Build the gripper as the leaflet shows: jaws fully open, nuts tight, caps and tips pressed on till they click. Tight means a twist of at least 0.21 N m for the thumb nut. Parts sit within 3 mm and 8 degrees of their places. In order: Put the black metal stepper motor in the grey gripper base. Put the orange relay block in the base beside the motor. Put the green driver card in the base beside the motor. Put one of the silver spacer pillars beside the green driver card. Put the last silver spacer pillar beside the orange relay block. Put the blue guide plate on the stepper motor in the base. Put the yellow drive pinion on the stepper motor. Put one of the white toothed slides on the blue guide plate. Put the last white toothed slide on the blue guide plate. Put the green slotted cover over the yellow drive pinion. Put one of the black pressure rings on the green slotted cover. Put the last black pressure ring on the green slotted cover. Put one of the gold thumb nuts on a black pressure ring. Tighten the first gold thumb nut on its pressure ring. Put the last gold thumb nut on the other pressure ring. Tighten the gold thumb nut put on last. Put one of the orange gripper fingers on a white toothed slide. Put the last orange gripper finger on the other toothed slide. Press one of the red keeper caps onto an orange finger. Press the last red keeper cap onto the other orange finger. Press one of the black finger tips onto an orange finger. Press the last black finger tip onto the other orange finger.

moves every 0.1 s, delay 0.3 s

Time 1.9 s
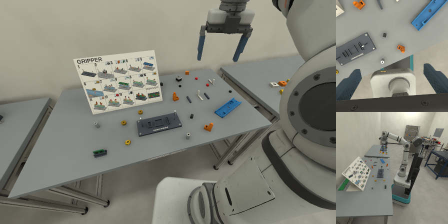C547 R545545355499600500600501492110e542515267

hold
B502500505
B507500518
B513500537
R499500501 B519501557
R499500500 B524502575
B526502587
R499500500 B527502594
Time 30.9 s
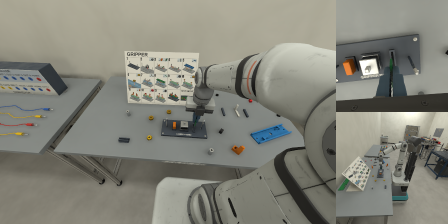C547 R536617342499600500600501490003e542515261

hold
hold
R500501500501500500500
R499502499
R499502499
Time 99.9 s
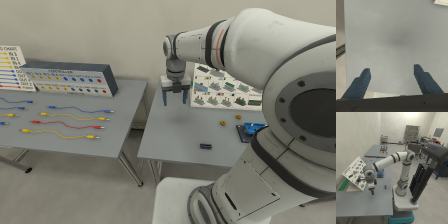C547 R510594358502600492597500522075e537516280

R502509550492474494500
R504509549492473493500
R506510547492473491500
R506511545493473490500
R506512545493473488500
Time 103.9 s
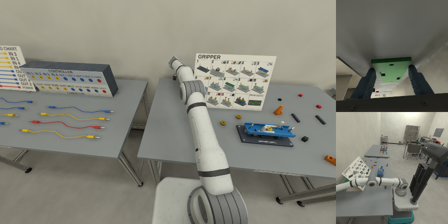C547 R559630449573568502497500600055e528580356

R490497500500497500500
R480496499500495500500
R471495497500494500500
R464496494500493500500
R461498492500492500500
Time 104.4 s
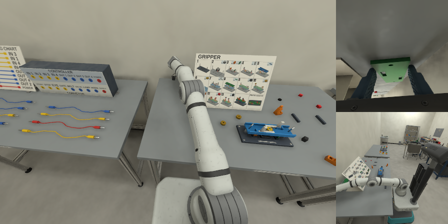C547 R555630449573568505493500600055e526578354

R461498490500491500500
R461499489500490500500
R461499487500489500500
R461499486500488500500
R463498483500487500500
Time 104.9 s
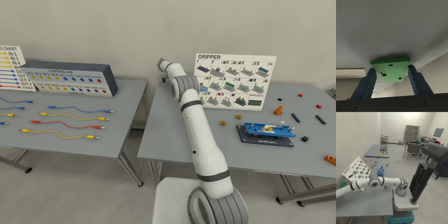C547 R535629444572568516478500598055e517568347

R465499480500487500500
R468499477500487500500
R471500474500487500500
R475500473500488500500
R479500474500490500500
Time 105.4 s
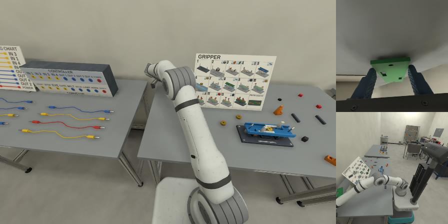C547 R516628435566568533456500590055e510554336

R484500477500491500500
R489500481500493500500
R493500487500496500500
hold
R499500499
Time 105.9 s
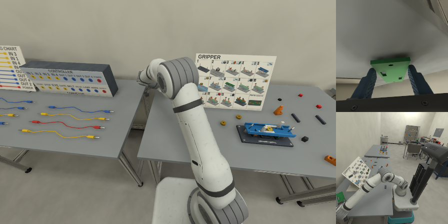C547 R505629422559567545440499580055e508543324

hold
hold
R500502500
R500505500500500499523
hold
R500501499500500500500
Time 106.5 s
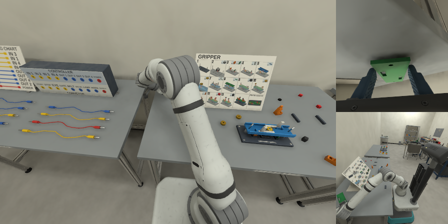C547 R505629421558568545439499579055e508543323

hold
hold
hold
R501499501499500501500
R505494503493500508500
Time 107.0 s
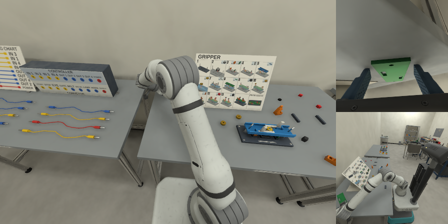C547 R505630421558567545439500579078e508543323

R509489506486500517500
R514488509482500523500
R515493510480500525500
R516496512480500525500
R515497513480500525500
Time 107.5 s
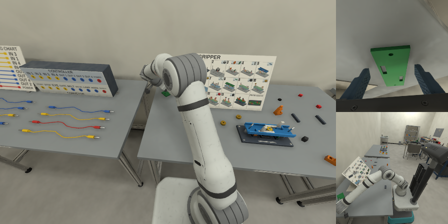C547 R508627423542585533439500579078e515541325

R514498512483500523500
R513500509486500519500
R508499505492500512500
hold
hold
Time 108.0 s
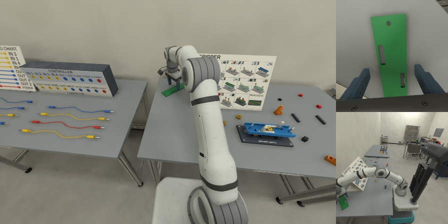C547 R516625429502600502439500579078e529550337

hold
R500507500500500499500
R499514500
R499515500
R499511500
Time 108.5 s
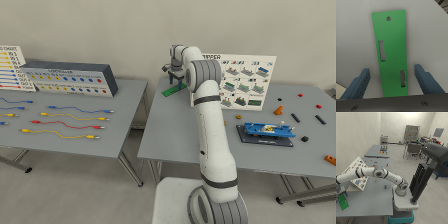C547 R516626430499600500439499579078e530551339

R500508500
R500507500
hold
hold
hold
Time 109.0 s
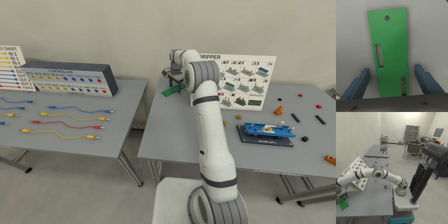C547 R516632430499600500439499579078e529552340

R500501500499501500466
hold
R500501500500500500500
hold
hold
hold
